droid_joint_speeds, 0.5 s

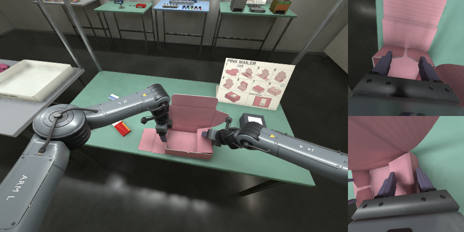R joints 92 37 -115 95 -35 -15 -33, 618 -130 77, 48 29 -83, 2 -95 -32, 53. L joints 92 15 -107 65 -72 13 51, 590 105 87, -2 -9 -100, 100 -1 -2, 69. Torso joints 388. Base. Head 8 52. Camera 235 10 715, 61 8 -79, 14 -99 0

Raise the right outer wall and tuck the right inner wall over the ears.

[0.02, -0.17, -0.11, -0.08, -0.15, -0.11, 0.04, 0.61, 0.00, 0.00, 0.00, 0.00, 0.00, 0.00, 0.00, 0.26, -0.001, 0.000, 0.000, 0.000, 0.00, 0.00]
